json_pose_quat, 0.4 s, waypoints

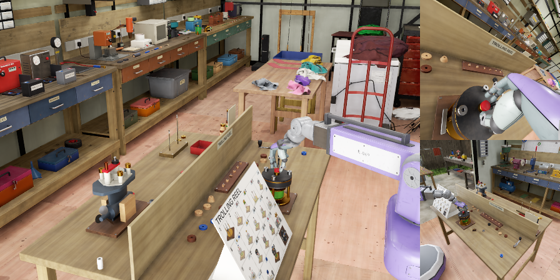R 555 -402 158, 0 0 -100, 77 -64 -1, 31, tips 15 25 121, 24 71 123, 6 71 123, -9 31 78, -18 32 70. Base. Camera 216 1226 907, 33 -87 -36, -93 -36 0
{"arm": {"position": [0.555, -0.402, 0.158], "rotation": [0.003, -0.905, -0.425, 0.001], "gripper": 0.031, "thumb": [0.015, 0.025, 0.121], "index": [0.024, 0.071, 0.123], "middle": [0.006, 0.071, 0.123], "ring": [-0.009, 0.031, 0.078], "little": [-0.018, 0.032, 0.070]}, "base": [0.000, 0.000, 0.000]}

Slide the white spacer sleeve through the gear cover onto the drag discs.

{"arm": {"position": [0.583, -0.353, 0.192], "thumb": [0.015, 0.025, 0.122], "index": [0.024, 0.070, 0.123]}}
